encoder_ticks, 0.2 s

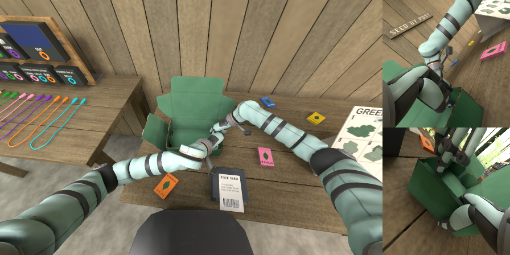R joints 52 44 -47 83 111 -77 -33, 508 -132 16, 1 -1 -100, 3 100 -1, 6, tips 13 30 104, 18 49 105, 3 50 105. L joints 47 18 -61 112 18 -69 67, 429 -119 84, 34 -31 -89, -66 60 -46, 0, tips 18 -37 68, 14 -43 105, 5 -37 62. Torso joints 222. Base. Head 0 44. Camera 147 1 558, 61 0 -79, 0 -100 0
2643,2545,1518,2998,3308,1171,1677,6,13,30,104,18,49,105,3,50,105,2580,2255,1354,3317,2258,1260,2811,0,18,-37,68,14,-43,105,5,-37,62,222,0,0,2048,2048,2548

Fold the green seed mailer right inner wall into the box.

2642,2548,1522,2997,3313,1171,1672,0,13,36,102,18,45,104,3,48,105,2579,2252,1345,3294,2257,1270,2808,0,18,-37,68,15,-37,102,5,-37,62,221,0,0,2048,2048,2547
